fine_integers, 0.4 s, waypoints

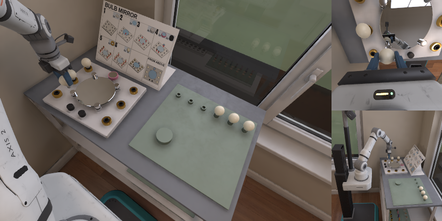R 404 479 134, 1 0 -100, 8 -100 0, 44. Base. Camera 205 -106 671, 50 26 -82, 56 -82 8
40355,47886,13360,-31367,-1313,-134,4355,0,0,0

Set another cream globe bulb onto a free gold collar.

36618,53799,11336,-30990,-5079,-152,3391,37,2,0
